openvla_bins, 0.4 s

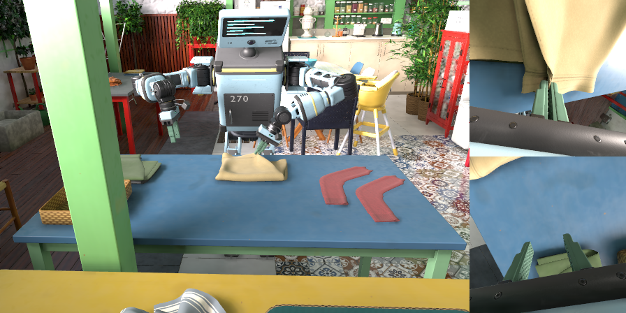R -250 -81 1506, 16 92 35, -14 37 -92, 49. L 108 -19 1664, -51 79 33, -86 -48 -18, 3. Base. Camera 663, -2 -92 -38

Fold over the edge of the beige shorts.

128 128 128 128 128 128 113 128 129 129 128 128 131 0 128 128 128
